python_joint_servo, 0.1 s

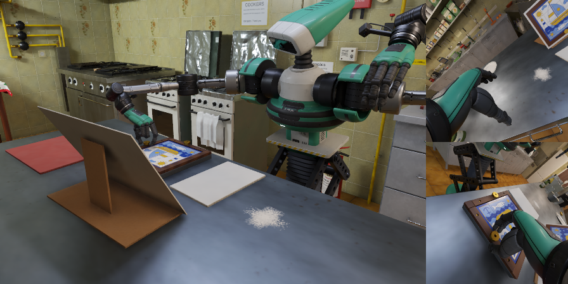R joints 90 59 -77 56 119 -109 -114, 492 -415 50, -1 3 -100, -44 90 3, 34, tips 15 22 124, 24 71 125, 6 71 126, -10 40 66, -21 39 60. L joints 101 99 -46 126 96 -88 29, 380 366 307, 16 0 -99, -99 0 -16, 96, tips 15 12 123, 21 -106 124, 4 -106 125, -13 -107 122, -28 -104 102. Torso joints 219. Base. Camera 1163 598 468, -68 -65 -34, -69 72 -1
right.servo_j([1.573, 1.036, -1.349, 0.980, 2.076, -1.909, -1.982])
right.gripper.move(0.034)
right.move_thumb(0.015, 0.022, 0.124)
right.move_index(0.024, 0.071, 0.125)
right.move_middle(0.006, 0.071, 0.126)
right.move_ring(-0.010, 0.040, 0.066)
right.move_little(-0.021, 0.039, 0.060)
left.servo_j([1.770, 1.731, -0.795, 2.194, 1.669, -1.527, 0.507])
left.gripper.move(0.096)
left.move_thumb(0.015, 0.012, 0.123)
left.move_index(0.021, -0.106, 0.124)
left.move_middle(0.004, -0.106, 0.125)
left.move_ring(-0.013, -0.107, 0.122)
left.move_little(-0.028, -0.104, 0.102)
torso.move(0.219)
base.move(0.000, 0.000, 0.000)

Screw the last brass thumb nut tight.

right.servo_j([1.600, 1.000, -1.385, 0.937, 2.058, -1.958, -2.051])
right.move_middle(0.006, 0.072, 0.126)
right.move_ring(-0.010, 0.040, 0.065)
left.servo_j([1.770, 1.731, -0.795, 2.195, 1.669, -1.528, 0.509])
